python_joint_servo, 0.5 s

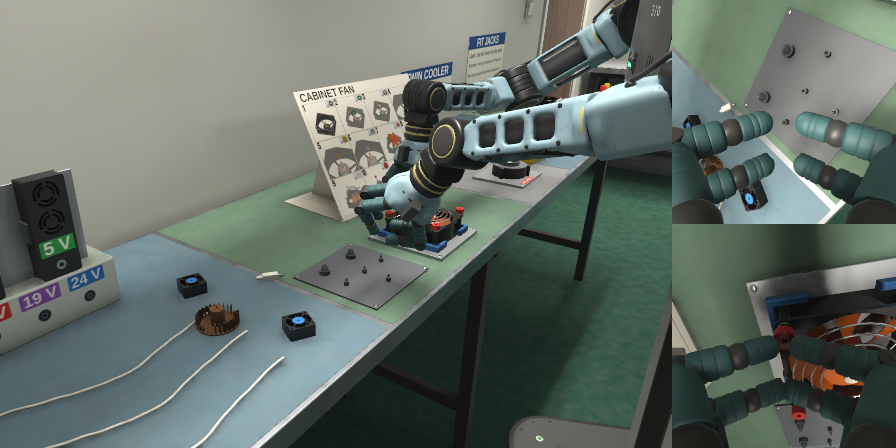R joints 49 18 -61 83 50 -89 -94, 506 -43 54, 8 11 -99, -84 55 -1, 5, tips 19 -10 109, 19 11 109, -19 5 108, -19 -6 108. L joints 71 69 -94 111 -120 35 -124, 531 235 100, 53 -31 -79, -84 -13 -52, 14, tips 19 15 108, 19 -15 109, -19 -15 109, -19 15 109. Torso joints 782. Base. Camera 429 1044 462, 19 -90 -39, -98 -21 0
right.servo_j([0.862, 0.316, -1.064, 1.451, 0.879, -1.545, -1.649])
right.gripper.move(0.005)
right.move_thumb(0.019, -0.010, 0.109)
right.move_index(0.019, 0.011, 0.109)
right.move_middle(-0.019, 0.005, 0.108)
right.move_ring(-0.019, -0.006, 0.108)
left.servo_j([1.237, 1.209, -1.647, 1.933, -2.089, 0.617, -2.169])
left.gripper.move(0.014)
left.move_thumb(0.019, 0.015, 0.108)
left.move_index(0.019, -0.015, 0.109)
left.move_middle(-0.019, -0.015, 0.109)
left.move_ring(-0.019, 0.015, 0.109)
torso.move(0.782)
base.move(0.000, 0.000, 0.000)

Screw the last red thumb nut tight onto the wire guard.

right.servo_j([0.743, 0.218, -0.904, 1.452, 0.562, -1.721, -0.419])
right.gripper.move(0.000)
right.move_thumb(0.019, -0.005, 0.105)
right.move_index(0.019, 0.002, 0.102)
right.move_middle(-0.019, -0.002, 0.103)
right.move_ring(-0.019, 0.001, 0.103)
left.servo_j([1.237, 1.209, -1.647, 1.935, -2.092, 0.618, -2.167])
left.gripper.move(0.013)
left.move_thumb(0.019, 0.015, 0.109)
left.move_index(0.019, -0.015, 0.110)
